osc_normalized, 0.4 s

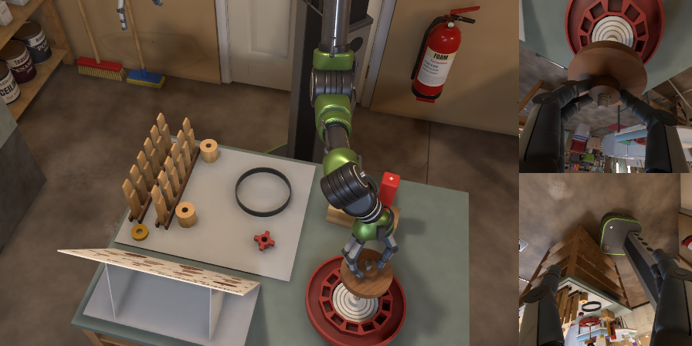R 389 -378 231, -19 25 -95, -96 -27 12, 126, tips 0 -75 146, 12 74 147, -12 74 147. L 331 744 225, 18 34 -92, -95 31 -7, 33, tips 0 25 144, 12 -26 146, -12 -25 146. Base. Camera 802 1046 1233, -32 -51 -80, -85 52 0

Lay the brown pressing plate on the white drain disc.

[0.000, 0.000, 0.000, 0.000, 0.000, 0.000, -1.00, 0.000, 0.000, 0.000, 0.000, 0.000, 0.000, 0.000, 0.000, 0.000, 0.001, -0.005, -0.479, 0.029, -0.010, 0.002, 0.71, 0.000, 0.006, 0.006, 0.000, 0.000, 0.000, 0.000, 0.000, 0.000, 0.000, 0.000, 0.000]
